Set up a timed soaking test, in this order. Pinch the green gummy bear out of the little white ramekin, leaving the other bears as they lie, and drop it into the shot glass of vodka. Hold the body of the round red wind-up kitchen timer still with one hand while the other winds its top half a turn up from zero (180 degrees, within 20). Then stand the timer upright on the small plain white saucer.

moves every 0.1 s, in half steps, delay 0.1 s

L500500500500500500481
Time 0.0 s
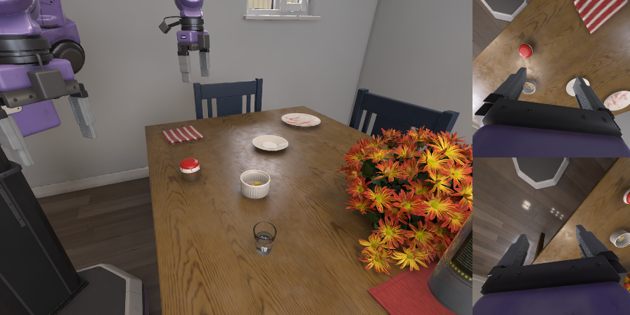C529 R427543334500600500541500591094e385476262 L468534438500600500541500591094e408447389

L508510491498496501500
L521524476498488501474
L539544455496480501500
L556562436494472502481
L570578421492464503500e562540483
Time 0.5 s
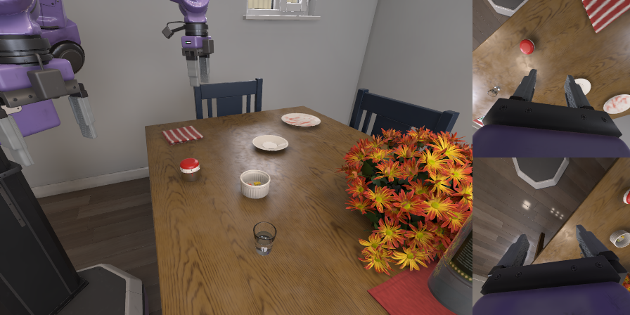C529 R427543334500600500541500591094e385476262 L472538433500600499534501594042e410448388

L580588411490460501481e569548480
L585592408490456501500
L586594405489456499500
L586594405489456499500
L586596405489456498500e564570484
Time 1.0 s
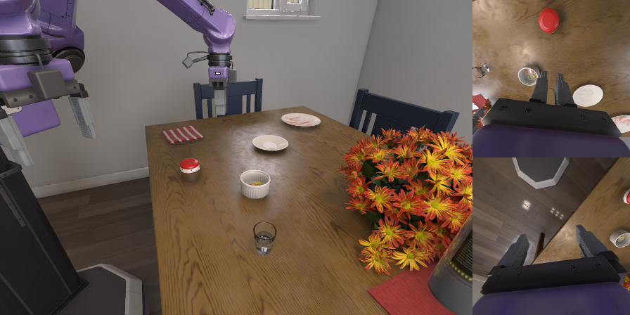C529 R427543334500600500541500591094e385476262 L489557414499600492504508600019e425458385

L586598405489456498500
L583602408490456497500
L576600415490458497500
L568594426492464496500
L554578441492474496500
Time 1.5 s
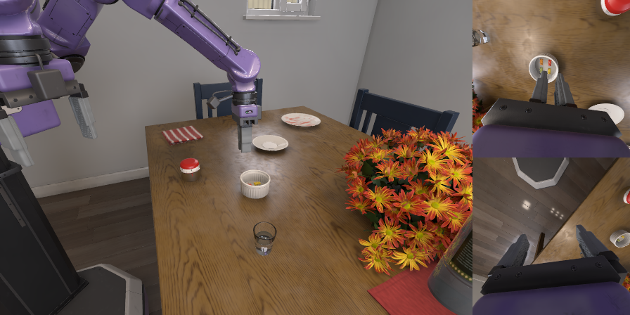C529 R427543334500600500541500591094e385476262 L505576397503599486476514596019e438475382

L540562457
L527540474e515540495
hold
hold
L501500497
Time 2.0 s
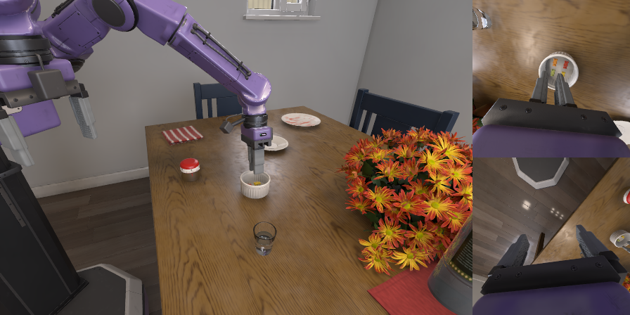C529 R427543334500600500541500591094e385476262 L514589388506598483465517592019e444486381

hold
hold
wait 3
L500522500
L503544501500498500500
L504564499
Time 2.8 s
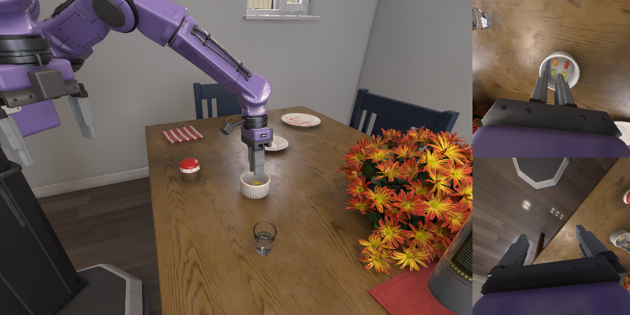C529 R427543334500600500541500591094e385476262 L514591388506598483465518592019e444487381

L503566497
L503554497
L502538499
L500526500
L500520500
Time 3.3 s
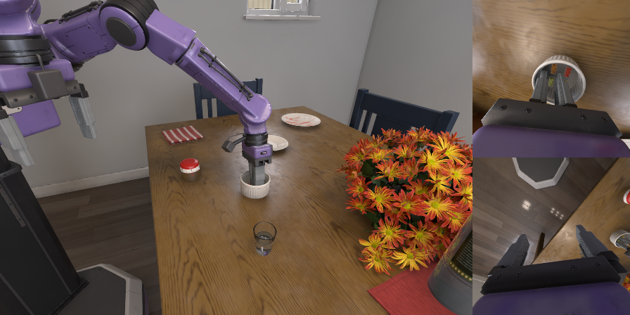C529 R427543334500600500541500591094e385476262 L515602388506598483464518592019e447495382

L499514498
L500506500
L505502502
L511500509500500500497
L513500513500500500496
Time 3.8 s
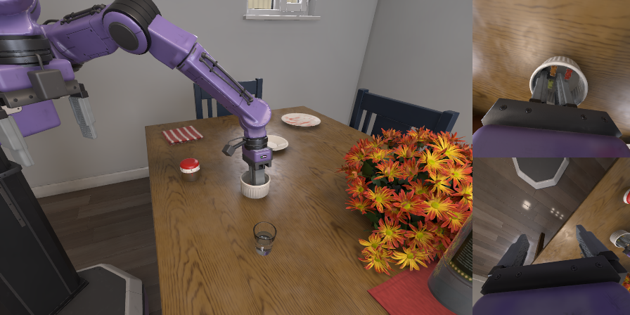C529 R427543334500600500541500591094e385476262 L515604388506598483465518592019e448497383

L513500513
hold
hold
hold
L500498500502500499497
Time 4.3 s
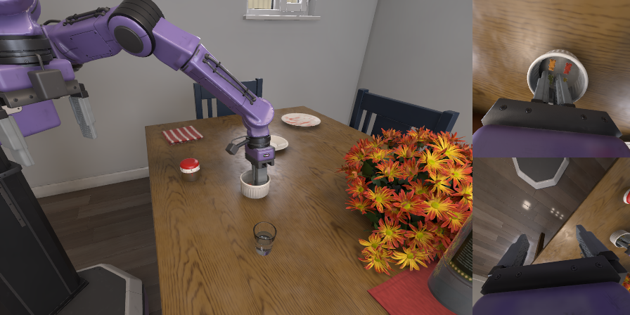C529 R427543334500600500541500591094e385476262 L517604390506598483465518592015e449498385

hold
L500500500500500500497
L500500500
hold
hold
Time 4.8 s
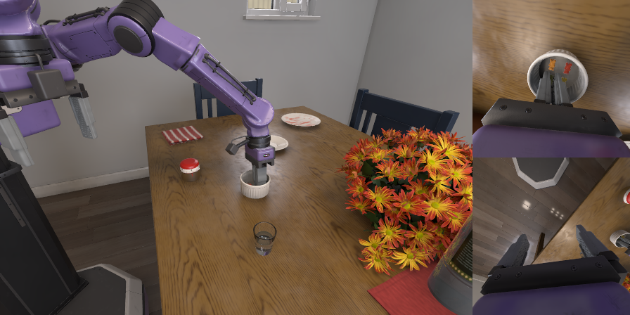C529 R427543334500600500541500591094e385476262 L517604390506598484465517592009e449498385

L498478501e492486490
L497452499
L496420495502500499500
L493404486
L493410456504500501500
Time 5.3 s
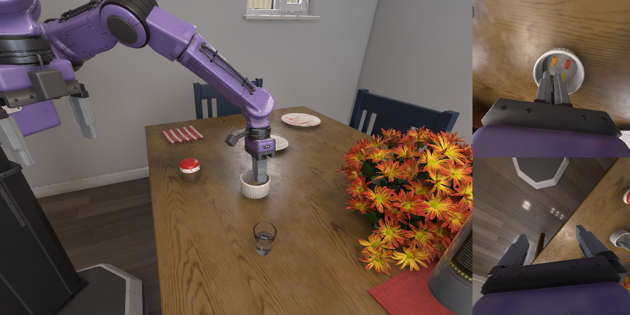C529 R427543334500600500541500591094e385476262 L517596389507598484464517592009e447494383

L492430422506500500500
L493460394509500501500
L495482379509500501500
L494496373509500501500e481514464
L494502373509500501500e490516478
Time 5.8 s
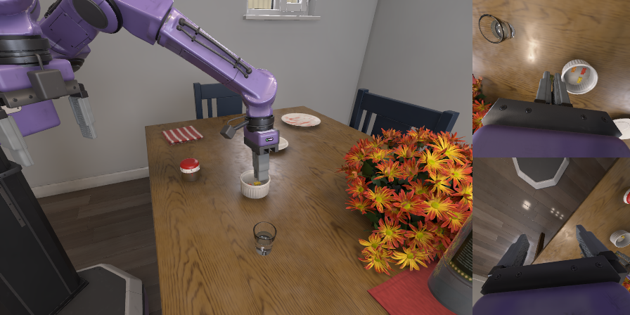C529 R427543334500600500541500591094e385476262 L515584373506599489464513593009e440487374

L494500373508500499500e498516488
L495502375506500500500e502528489
L494510384506500500500e504540488
L495522400e508554487
L496532427504500499500e509554490
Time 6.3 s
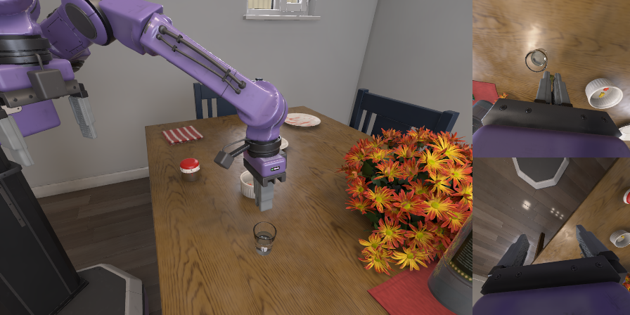C529 R427543334500600500541500591094e385476262 L514585344506600495464506593009e439492370

L499536454
L499526477
hold
L499504498
hold
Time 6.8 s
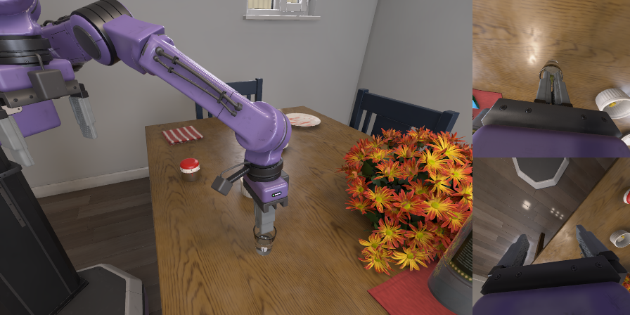C529 R427543334500600500541500591094e385476262 L514591336506600497464505593009e441501369

hold
hold
hold
L500500500500500500517
hold
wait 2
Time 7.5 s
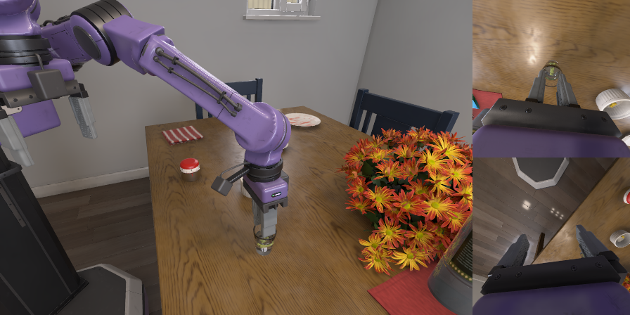C529 R427543334500600500541500591094e385476262 L514591336506600496464506593026e441501369

hold
hold
hold
hold
hold
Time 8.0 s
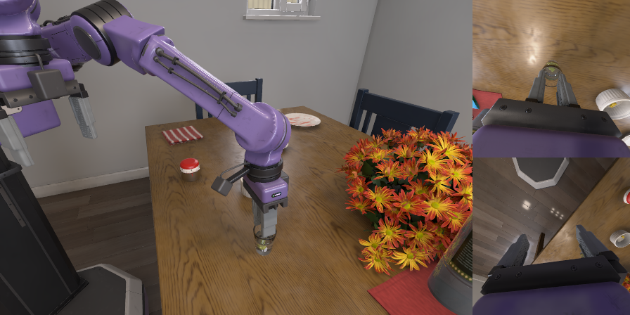C529 R427543334500600500541500591094e385476262 L514591336506600496464506593026e441501369

hold
L493480511500502500500
L483460525500504500515
L464448548501512502500e483402518
R499502504501502502496 L446450571501518502515e479386531
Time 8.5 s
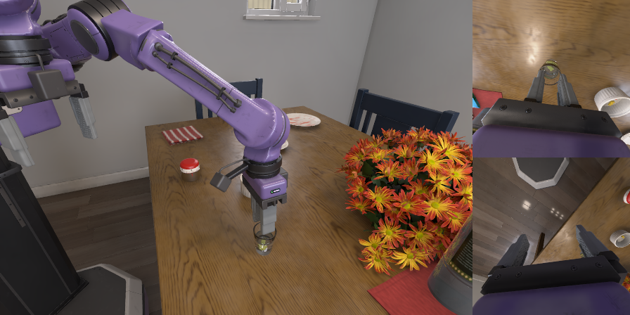C529 R427543334500600500541500591094e385476262 L513589338506600496465506594041e440497369

R505514521505514509500 L429464594501526504500
R512532542511528520500 L417482611503530503515
R521550567519546530500 L412494619504532505500
R527564586525558536496 L411500622504532505515
R534572598532566538500 L411500622504532505500
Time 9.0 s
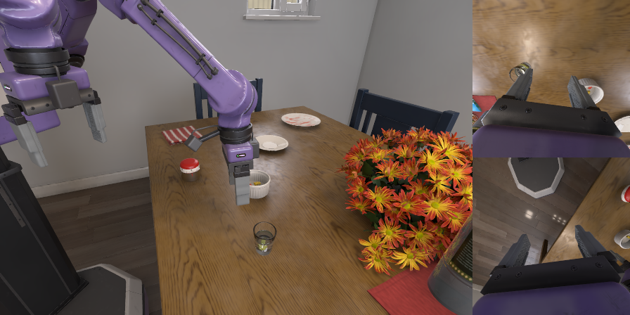C529 R429547340491599506553500585090e390481266 L499582357505600497482504598071e434474376

R536574606538568536500 L409500622503532503500
R539572607543570532500 L409500624503532503500
R543572608545570527500 L409500624503532503500
R545572607550572523500 L411504622504530505500
R549570606553572518500 L412508619504530505500
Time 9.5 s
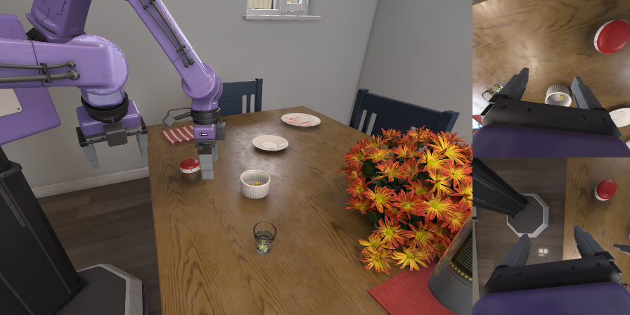C529 R436563361477589540587500549086e400504272 L480582383502600498506502600086e429459391

R551568605554572511500 L421514608503526503500
R555568604555572506500 L431520594503520501500
R555572599555572500500 L445522574503512501500
R555576591554570496500 L460520556503506501500
R549576576552568491500e470602529 L478514533
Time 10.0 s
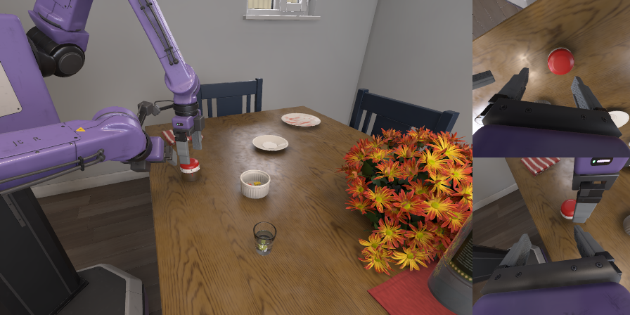C529 R447578384500565576600500499086e399531274 L464585405501600499523501597086e427454406

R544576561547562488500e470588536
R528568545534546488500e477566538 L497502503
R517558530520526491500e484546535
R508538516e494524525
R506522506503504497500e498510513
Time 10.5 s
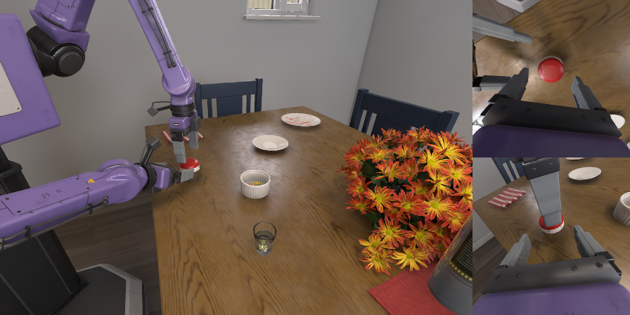C529 R455593397536539585592500461086e393548282 L461586409500600500524500597086e428454408

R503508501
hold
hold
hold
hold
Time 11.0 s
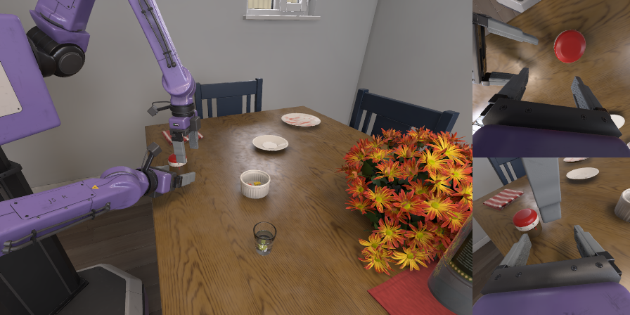C529 R456596398538538585591500459086e393549283 L461586409500600500524500597086e427454408

hold
R516498484500504500500 L491500510497526492500
R535496467500508500500 L479498520495554485500
R560494446500514500500 L469498527490574478500
R574492432500518500500 L467496528486580477500
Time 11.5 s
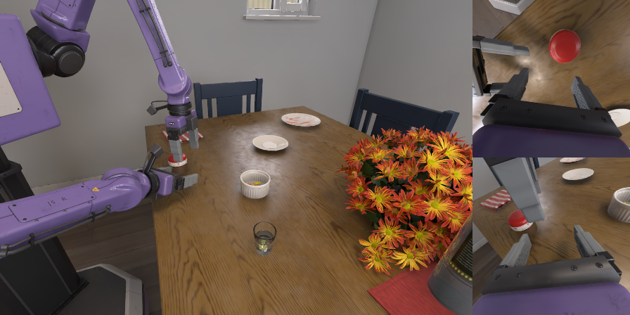C529 R460596394540538584590500457086e393549282 L459586411505600498541500591086e427453412

R580494426500518500500 L467498526483580481500
R577494429500518500500 L467498522483578482500
R560496446500514500500 L470498519485564486500
R541496460500510500500 L474498515489548491500e463514578
R527496474502506499500 L475498513492536494500e478506539
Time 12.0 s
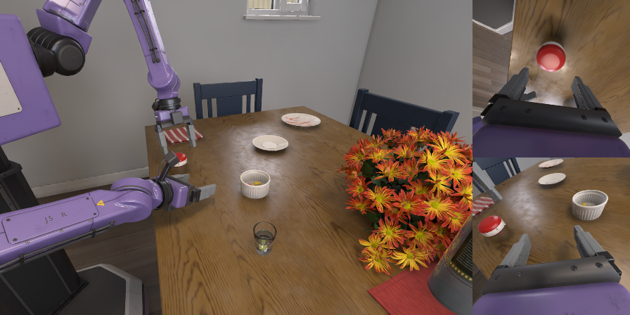C529 R474595382549538578585500447086e392550280 L453586416513597482581500559086e418454439

R519498481502504499500 L482500510494524496500e491498510
hold
R505500496500502500500
R502500499
hold
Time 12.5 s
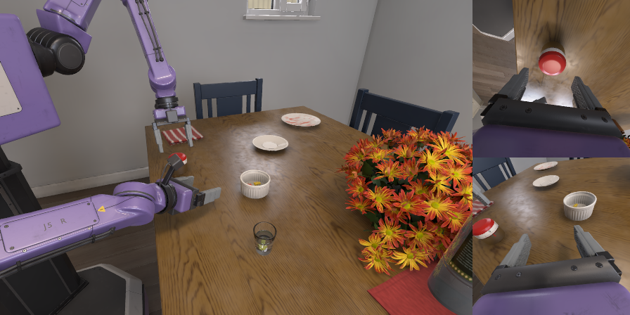C529 R478594378552537577583500444086e391551279 L450586418512596475590500544086e415455444

hold
hold
L499520498
L497540499
L498552501
L501552502
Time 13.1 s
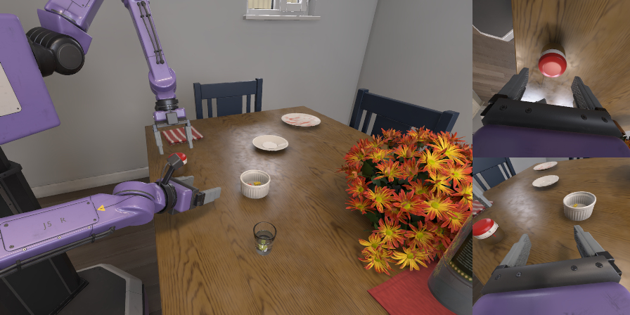C529 R478594378552537577583500444086e391551279 L450588417512596475590500544086e418457445

L500542500
L497532499
L498518501
L500508500
hold
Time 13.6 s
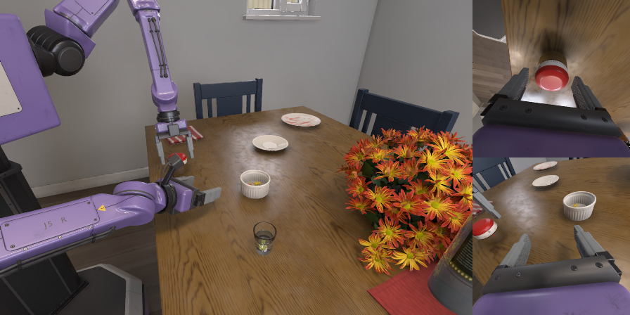C529 R478594378552538577583500444086e391551279 L449597418512596475590500544086e424464448

hold
hold
L500500500500500500466
hold
hold
hold
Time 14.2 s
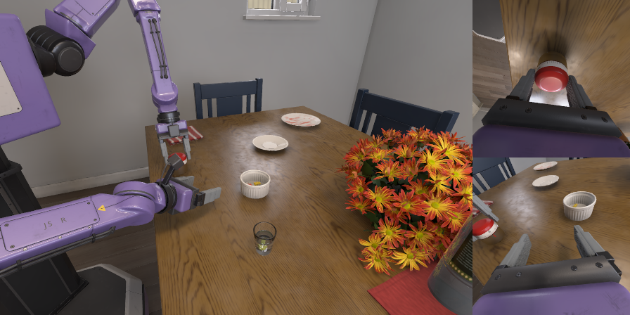C529 R478594378552537577583500444086e391551279 L450597418512596475590500544063e425464448

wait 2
L501478497
L508456493
L530440475500492500500
L552440455500484500500
L578456433500476500500
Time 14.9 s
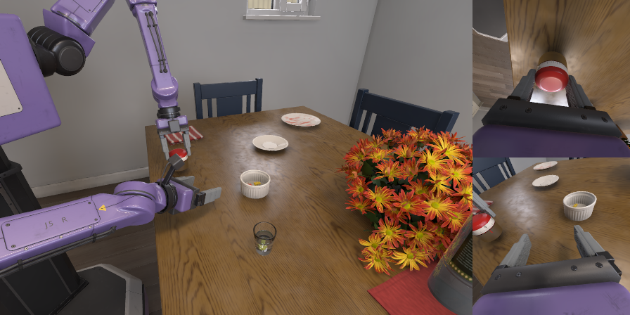C529 R478594378552538577583500444086e391551280 L451593417512596475590500544061e422459445

L595476419500472500500
L603492412500470500500
R501500504 L602496410497470499500
R507500514 L597496414497472499500
R519502530 L589496421497474499500
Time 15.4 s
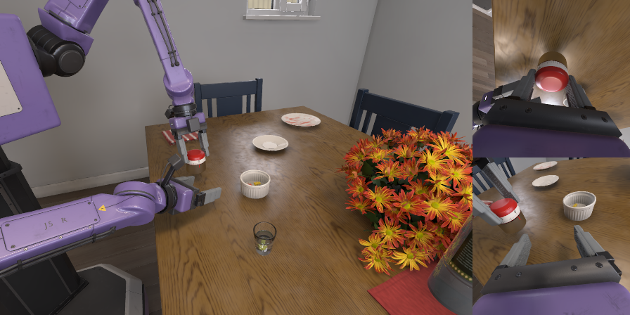C529 R478594378552538577583500444086e391551280 L470586401516596479579500562061e429457425

R530504545 L573498435499480498500
R535504552 L555498451499488498500
R531504548 L533498472
R524504538
R512502523
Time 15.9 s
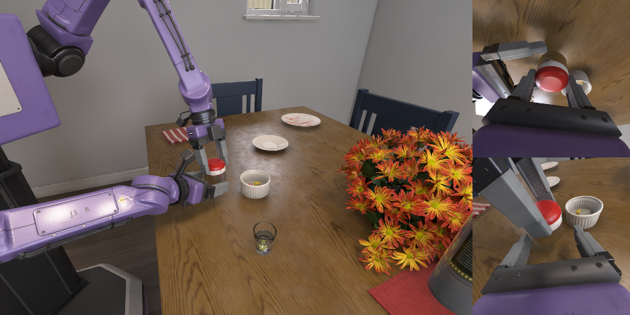C529 R483595385551537577583500444086e393553292 L485586388520596481570500572061e435460411

R506500511
hold
hold
hold
R500500500500500500466
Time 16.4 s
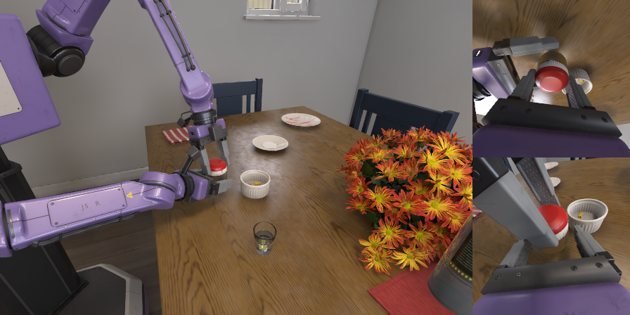C529 R485595389552537577583500444086e393553297 L486586387520596481570500572061e435460410

hold
hold
hold
hold
hold
L500498500500520500500
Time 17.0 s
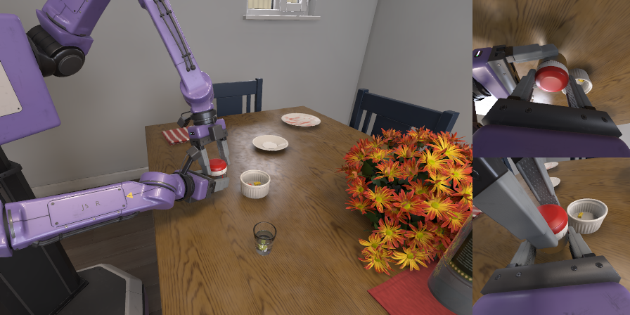C529 R485595389552537577583500444061e393553297 L486586387520596481570500572061e435460410

L497498499500542500500e507508525
L497498499500570500500
L496498499500588500500
L495498498500600500500
L494498500500604500500
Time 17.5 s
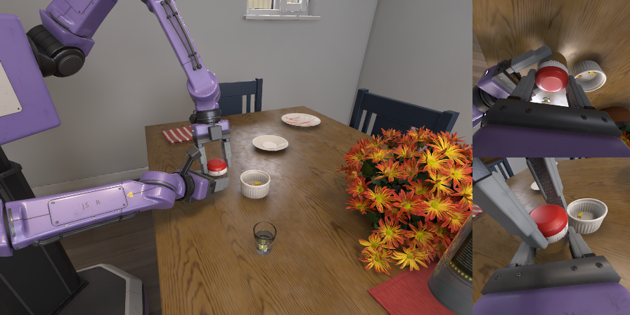C529 R485595390552538577583500444061e393552297 L485586387511596475593500538061e436462416

L494498500498604501500
L494496500498604501500
L494498502498604501500e521534524
L494498502498604501500
L494498502499602503500
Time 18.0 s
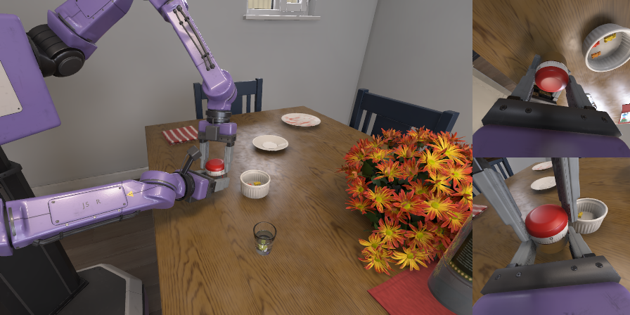C529 R486596390552538577583500444061e393552297 L484586387490596475592500462061e440469425

L496496501500602500500
L497496503500602500500
L497498503498604501500
L498498505499604503500
L498498505499604503500
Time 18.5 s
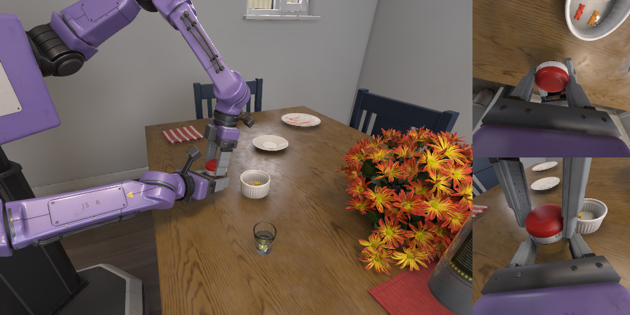C529 R485595389552538577583500444061e393552297 L484586388475596489540500408061e445475426

L499498504498604501500
L499498504498604501500
L499498504500602500500
L501498504500602500500
L501498504500592500500
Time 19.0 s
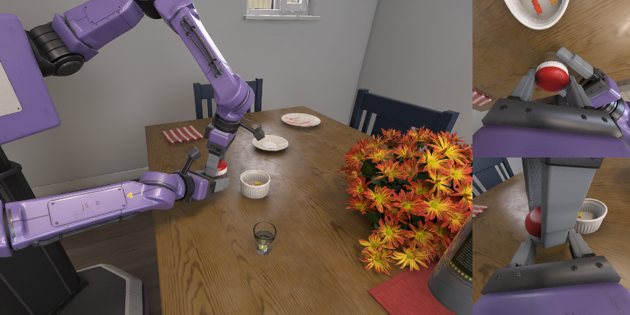C529 R485595389552537577583500444061e393553297 L483586389474596510465500406061e447479423

L501498504500580500500
L501498502500552500500
hold
L500498500
L500498500500502500500
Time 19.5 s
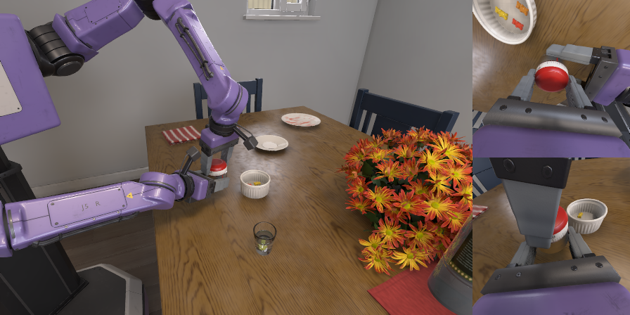C529 R485595389552537577583500444061e393553297 L484586389481596520428500430061e447480423

hold
hold
R497500499500500500525
hold
hold
R500498500
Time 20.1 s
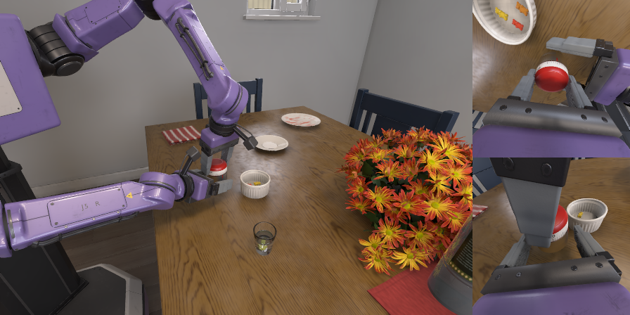C529 R485596389552537577583500444086e393553297 L484586389481596520428500431061e447480423

R494498489
R481496470
R463492443 L504492507
R445484420 L513478519
R434476406500498500500e487456363 L524472538500494500500
R432464407e486438367 L537474557500484500500
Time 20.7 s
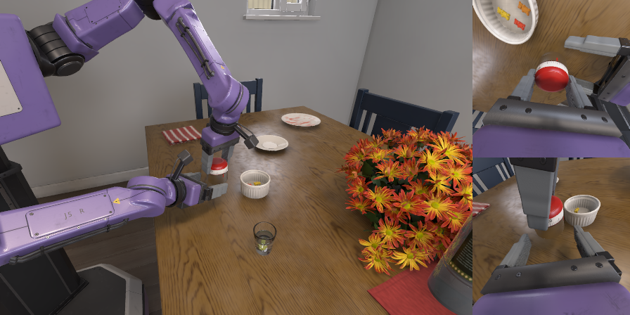C529 R481594381552538577583500444086e392551285 L485585390481596520428500431061e447479424

R441460421e483438389 L542484568500462500500
R454462440 L542494568502438499500
R468470462 L540498562502418499500
R481482481 L539500558502410499500
L538498557500406500500
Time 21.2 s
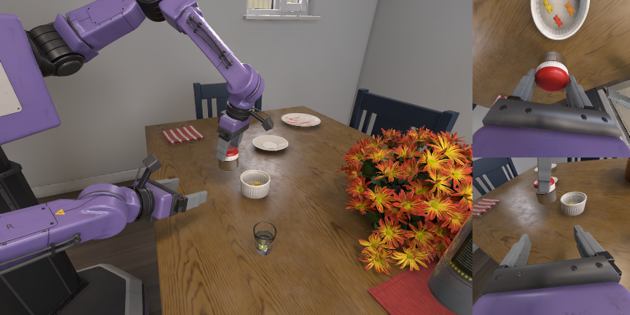C529 R470587365552538577583500444086e389541263 L493582403475596513453500412061e446481430

L538498557500406500500
L538498557499406498500
L538498557502406499500
L538498555502406499500
L540498556502406499500
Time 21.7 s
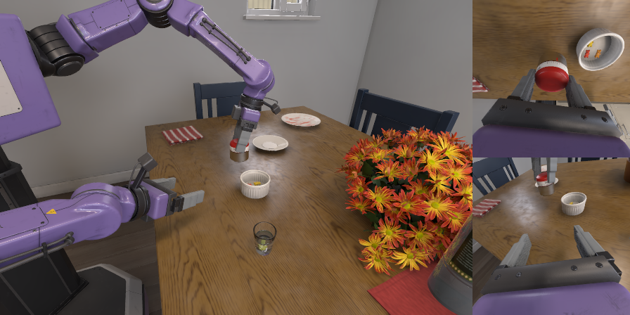C529 R469587365551538577583500444086e388540261 L501582415473596494522500402061e446485435

L540500556500406500500
L541500558500406500500
L541498558500406500500
L543498557501406497500
L541498558502406499500
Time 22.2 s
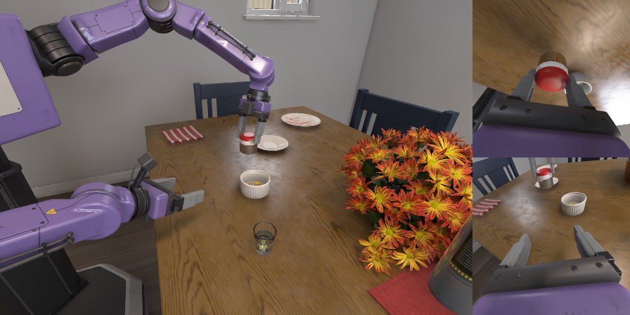C529 R469587365551538577583500444086e388540261 L510582427483596478580500440061e446488440

L543498557500406500500
L544498559500406500500
L542498562500406500500
L542498562502406499500
L542498562501406497500
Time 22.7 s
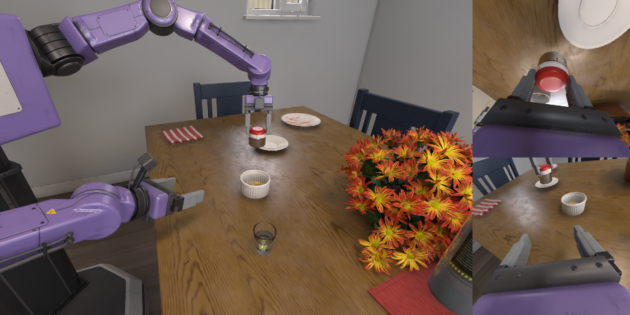C529 R469587365551538577583500444086e388540261 L519582440501596472600501506061e445490443

L542498560499406498500
L540498562500406500500
L540500562500406500500
L540506562500406500500
L539516558502408499500
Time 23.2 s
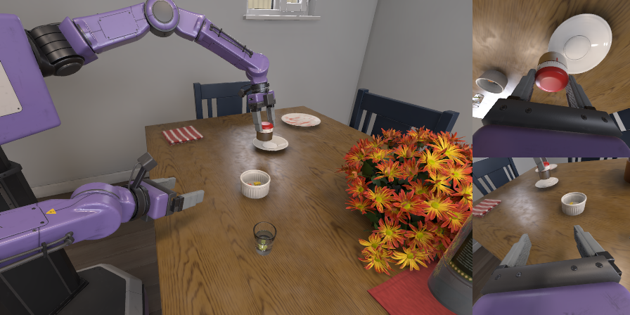C529 R469587365551538577583500444086e388540261 L528582454519596480572500569061e446492443

L536528555502410499500
L530538545502426499500
L520544533499454498500
L512538521
hold
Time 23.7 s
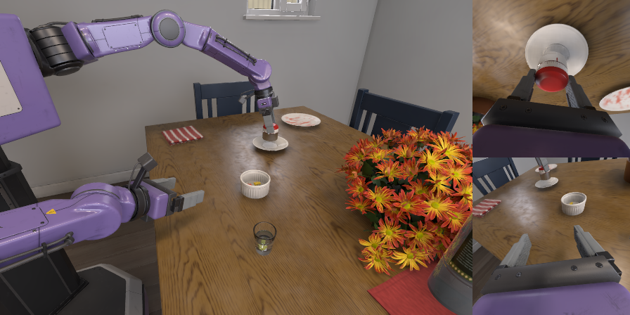C529 R469587365551538577583500444086e388540261 L535588464527596494521500598061e450501439

hold
hold
L499498498
hold
hold
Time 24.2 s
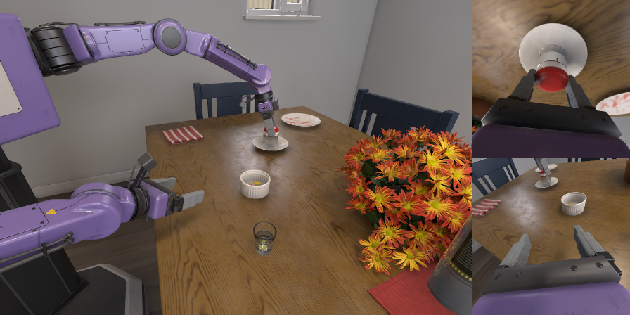C529 R469587365551538577583500444086e388540261 L536591466528596494519500598061e450504439

hold
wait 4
L499496498
hold
hold
hold
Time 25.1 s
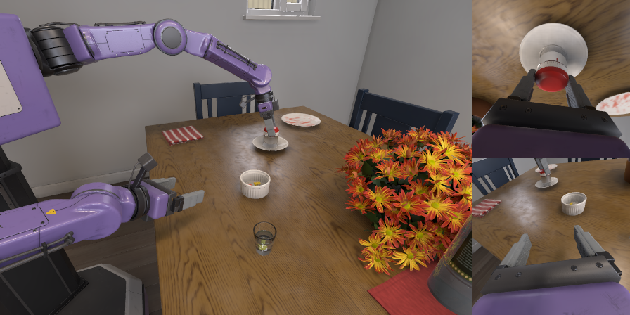C529 R469587365551538577583500444086e388540261 L536591466527596494519500598061e450504439

L500512500
L500522500
L500528500
L500520500
L500510500
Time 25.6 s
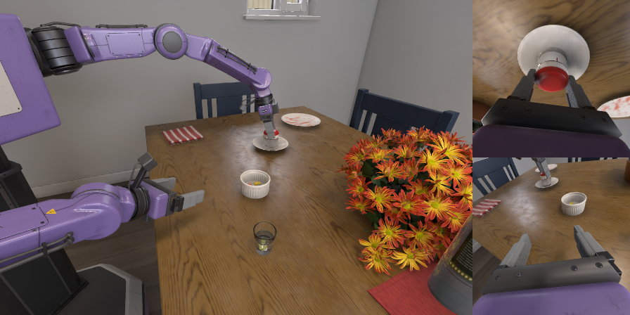C529 R469587365551538577583500444086e388540261 L536594466527596494519500598061e450507439

hold
L499500498
hold
hold
L500500500500500500524
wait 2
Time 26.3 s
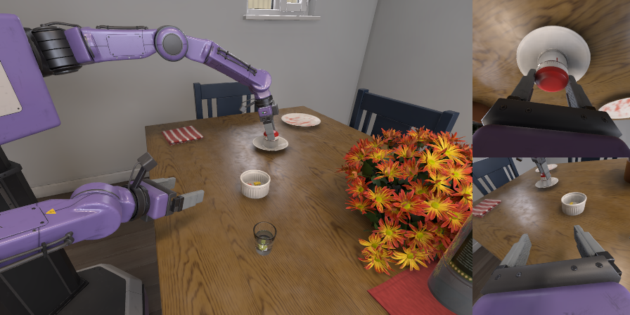C529 R469586365551538577583500444086e388540261 L536596466527596495519500598072e450508439

hold
L500488500
L500466500
L497438497
L490412495
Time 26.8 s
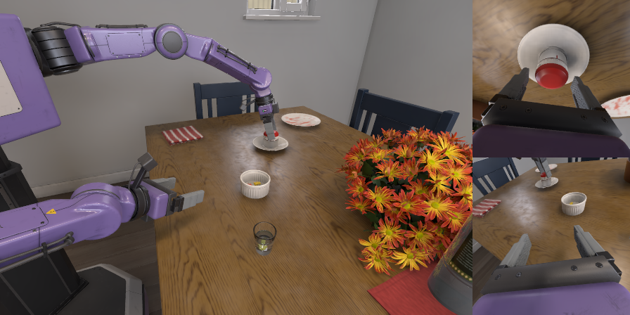C529 R469587365551538577583500444086e388540261 L536593466527596494519500598085e450507439

L483398493e485404493
L474396492e476398491
L470408491
L472428493
L479452494
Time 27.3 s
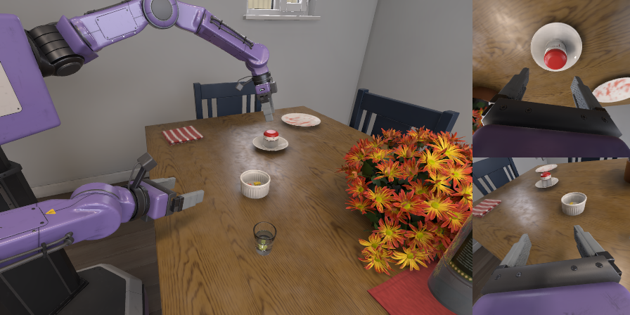C529 R468586365551538577583500444086e388540261 L532573464528596495519500598085e446487438

hold
hold
hold
hold
hold
